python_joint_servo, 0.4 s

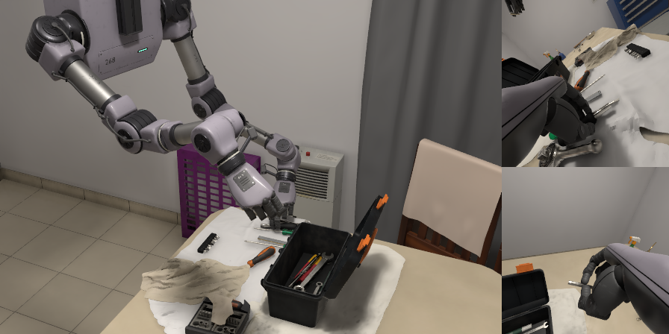R joints 52 -5 62 0 -70 35, 761 -191 390, 17 41 -90, 92 -40 -1, 0, tips 15 38 108, 21 52 110, 5 44 65, -12 42 57, -27 39 53. L joints 9 12 71 62 -65 -83, 462 222 23, 11 -20 -97, -45 86 -23, 14, tips 15 -34 124, 22 -63 125, 5 -62 125, -12 -41 57, -27 -39 52. Torso joints 588. Base. Camera 1478 -1155 1168, -55 68 -48, 78 63 0
right.servo_j([0.909, -0.087, 1.082, 0.000, -1.229, 0.612])
right.gripper.move(0.000)
right.move_thumb(0.015, 0.038, 0.108)
right.move_index(0.021, 0.052, 0.110)
right.move_middle(0.005, 0.044, 0.065)
right.move_ring(-0.012, 0.042, 0.057)
right.move_little(-0.027, 0.039, 0.053)
left.servo_j([0.152, 0.204, 1.231, 1.088, -1.139, -1.447])
left.gripper.move(0.014)
left.move_thumb(0.015, -0.034, 0.124)
left.move_index(0.022, -0.063, 0.125)
left.move_middle(0.005, -0.062, 0.125)
left.move_ring(-0.012, -0.041, 0.057)
left.move_little(-0.027, -0.039, 0.052)
torso.move(0.588)
base.move(0.000, 0.000, 0.000)

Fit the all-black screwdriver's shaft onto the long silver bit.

right.gripper.move(0.001)
right.move_thumb(0.016, 0.042, 0.106)
right.move_index(0.020, 0.047, 0.107)
right.move_little(-0.028, 0.039, 0.053)
left.servo_j([0.112, 0.219, 1.378, 1.061, -1.186, -1.342])
left.gripper.move(0.000)
left.move_thumb(0.017, -0.055, 0.116)
left.move_index(0.021, -0.052, 0.122)
left.move_middle(0.005, -0.051, 0.120)
left.move_ring(-0.012, -0.042, 0.056)
left.move_little(-0.027, -0.040, 0.051)
